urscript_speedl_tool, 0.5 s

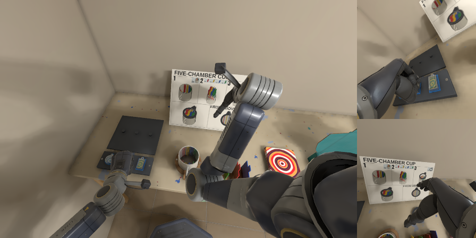R 166 419 404, -31 93 20, 59 2 81, 96, tips 15 -12 123, 21 106 124, 4 106 125, -13 107 122, -28 104 102. L -206 656 291, -4 93 38, 10 38 -92, 0, tips 21 -44 81, 17 -47 124, 6 -44 74, -10 -40 66, -23 -38 60. Base. Camera 1516, 0 78 63, 100 0 0

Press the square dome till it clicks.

speedl(in_tool([0.000, -0.001, 0.000, 0.00, 0.00, 0.00]), a=5) # right
rq_move(0) # right
set_thumb([0.000, 0.000, 0.000]) # right
set_index([0.000, 0.000, 0.000]) # right
set_middle([0.000, 0.000, 0.000]) # right
set_ring([0.000, 0.000, 0.000]) # right
set_little([0.000, 0.000, 0.000]) # right
speedl(in_tool([-0.076, -0.008, 0.035, 0.01, -0.08, -0.18]), a=5) # left
rq_move(255) # left
set_thumb([0.000, 0.000, 0.000]) # left
set_index([0.000, 0.004, 0.000]) # left
set_middle([0.000, 0.000, 0.000]) # left
set_ring([0.000, 0.000, 0.000]) # left
set_little([0.000, 0.000, 0.000]) # left
set_base([0.000, 0.000, 0.000])
